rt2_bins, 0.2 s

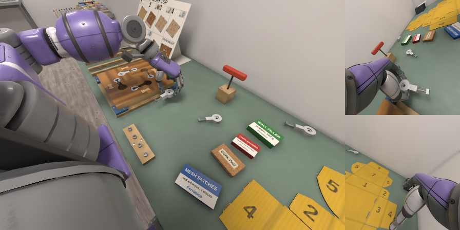R 277 -417 283, 0 0 -100, 99 -17 0, 96, tips 15 -12 123, 21 106 124, 4 106 125, -13 107 122. L 385 389 59, 1 0 -100, -72 70 0, 29, tips 15 -24 124, 24 -68 125, 7 -67 125, -10 -40 59. Base. Head 53 49. Camera 155 62 379, 39 52 -76, 80 -60 0

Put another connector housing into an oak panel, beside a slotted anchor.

0 128 128 128 128 128 128 0 128 128 128 128 128 128 128 128 128 128 128 128 128 128 140 128 128 128 217 128 128 128 128 130 128 128 128 128 128 128 128 128 128 128 128 128
